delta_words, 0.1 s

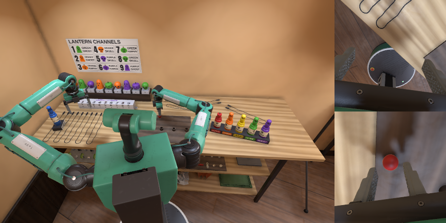R -86 947 1092, 1 100 0, 19 -1 -98, 42. L -565 708 868, 0 100 0, 87 0 50, 110. Base. Camera 1010, -2 65 76, 100 2 0

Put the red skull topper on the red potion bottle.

R right 1 down 18 L right 0 B500500500
